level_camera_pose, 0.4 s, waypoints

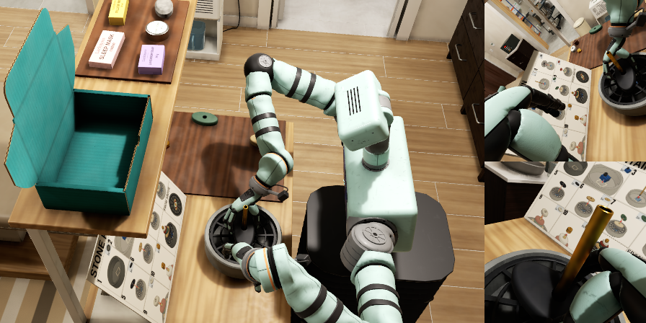R 57 1254 783, 8 91 -40, -98 0 -19, 53, tips 13 6 104, 20 72 106, 5 71 106. L 47 1033 540, 0 100 0, 59 0 -81, 81, tips 13 10 103, 18 -89 104, 3 -90 105. Base. Camera 1345, 3 78 63, 100 -4 0
R514814446508591460402500481053t500500500i500500500m500500500 L512758385500600500559500419081t500500500i500500500m500500500 B500500500

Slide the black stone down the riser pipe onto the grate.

R514814446508591460402500481055t500498500i500502500m500502500
